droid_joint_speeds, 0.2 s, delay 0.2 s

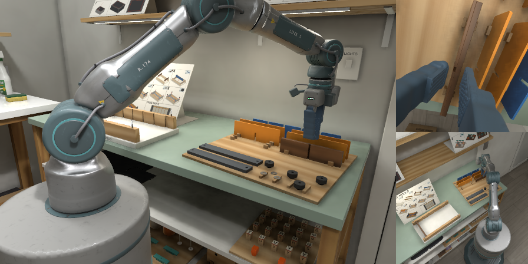R joints 50 44 67 0 69 60, 470 -517 87, 0 0 -100, 94 -34 0, 20. Torso joints 104. Base. Camera -437 -474 359, 89 34 -30, 35 -94 1

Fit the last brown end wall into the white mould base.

[0.01, 0.04, 0.07, 0.00, -0.11, -0.01, 0.78, 0.000, 0.000, 0.000, 0.00]
